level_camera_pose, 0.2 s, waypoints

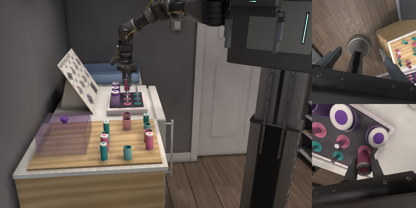R -162 515 1615, 0 100 0, -71 0 70, 30. L 241 142 767, 0 100 0, -85 0 53, 110. Base. Camera 622, 0 37 93, 100 0 0
R459629654500600500429500570030 L560535442500600500415500553110 B500500500

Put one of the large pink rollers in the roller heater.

R459634654500600500429500570000
